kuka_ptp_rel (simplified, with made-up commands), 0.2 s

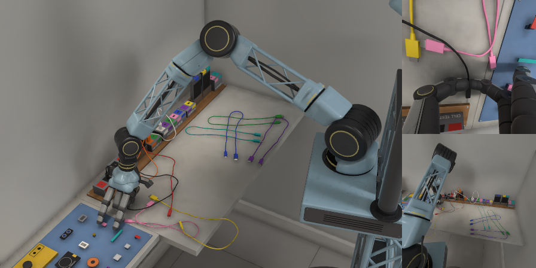R joints 19 64 36 91 -43 33 -45, 800 111 829, 8 16 -98, 18 97 17, 0, tips 0 -12 158, 30 107 171, 0 8 160, -30 114 165. Torso joints 593. Base. Camera 116 1435 2290, 22 -76 -61, -96 -27 -2

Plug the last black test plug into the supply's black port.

PTP_REL {A1 0.21, A2 -0.61, A3 0.31, A4 0.27, A5 0.33, A6 0.39, A7 -0.13}
SET_thumb({thumb_x 0.0, thumb_y -2.5, thumb_z 2.5})
SET_index({index_x 0.0, index_y -1.0, index_z 1.5})
SET_middle({middle_x 0.0, middle_y 4.5, middle_z 4.6})
SET_ring({ring_x 0.0, ring_y -4.8, ring_z 2.6})
